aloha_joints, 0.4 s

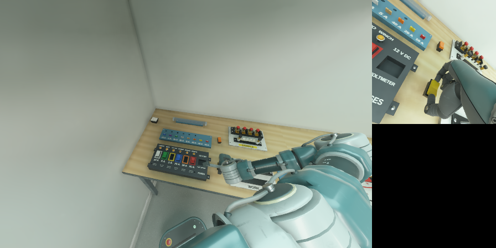R joints 17 77 -78 124 -3 -69 122, 305 -332 50, 0 0 -100, 77 -64 0, 17, tips 17 23 107, 17 68 108, 6 44 69, -10 40 61, -21 39 55. Torso joints 833. Base. Camera 122 -38 752, 60 -27 -75, -41 -91 0
[0.303, 1.351, -1.364, 2.170, -0.045, -1.209, 2.136, 0.18, 0.017, 0.023, 0.107, 0.017, 0.068, 0.108, 0.006, 0.044, 0.069, -0.010, 0.040, 0.061, -0.021, 0.039, 0.055, 0.833, 0.000, 0.000, 0.000]

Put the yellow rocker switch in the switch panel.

[0.421, 1.215, -1.301, 2.233, 0.092, -1.404, 1.983, 0.03, 0.018, 0.034, 0.103, 0.019, 0.056, 0.103, 0.006, 0.044, 0.064, -0.010, 0.041, 0.057, -0.021, 0.040, 0.053, 0.832, 0.000, 0.000, 0.000]
